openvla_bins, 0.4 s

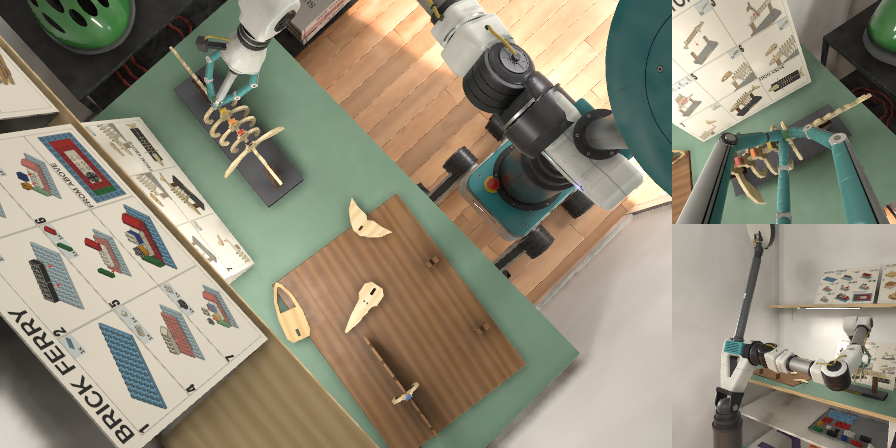R -238 -247 1343, -45 40 80, 25 -80 54, 3, tips 0 -6 199, 10 5 200, -6 3 199. Base. Camera 1468, 0 -12 -99

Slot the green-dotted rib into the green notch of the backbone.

128 128 130 128 128 128 0 127 127 128 130 130 129 126 127 129 128 128 128
